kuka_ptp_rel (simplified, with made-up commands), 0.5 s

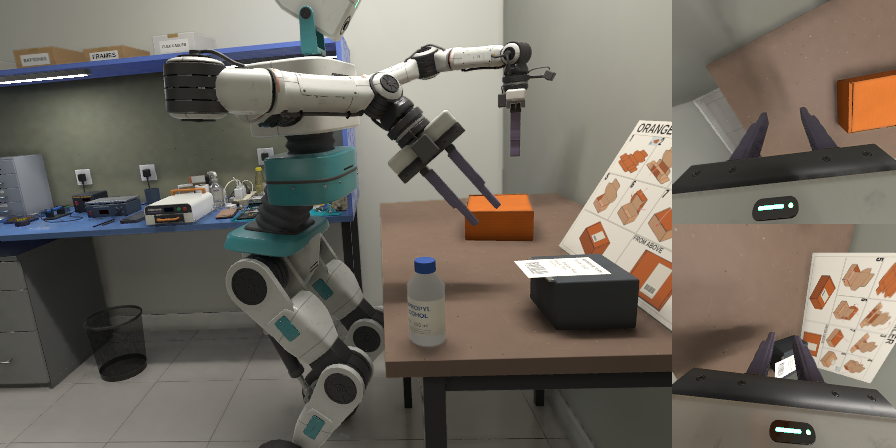R joints 119 85 -124 133 -124 60 -37, 474 -344 127, 64 0 -77, 77 9 64, 34. L joints 113 37 -113 76 -70 86 32, 549 260 160, 0 0 -100, -3 -100 0, 60. Torso joints 272. Base. Camera 492 -1135 303, -32 92 -23, 95 31 -8

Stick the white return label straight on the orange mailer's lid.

R: PTP_REL {A1 -4.76, A2 15.38, A3 1.74, A4 -7.40, A5 -7.45, A6 -13.18, A7 -17.75}
L: PTP_REL {A1 -0.02, A2 -0.02, A3 0.00, A4 -0.05, A5 0.00, A6 0.00, A7 -0.03}
